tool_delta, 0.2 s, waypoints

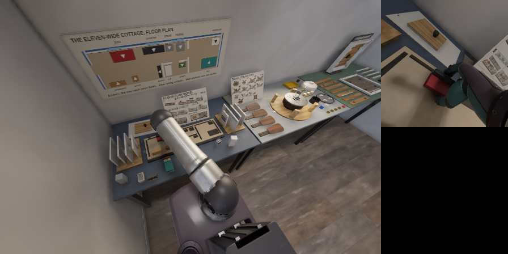R -242 916 616, 0 100 -2, -37 2 93, 55, tips 15 11 125, 24 81 125, 7 81 125, -10 41 60, -22 39 55. Base. Camera 942, 0 78 62, 100 0 0

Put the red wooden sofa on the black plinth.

R500500500500500500499t500501500i500500500m500500500r500499504l500500504 B500500500
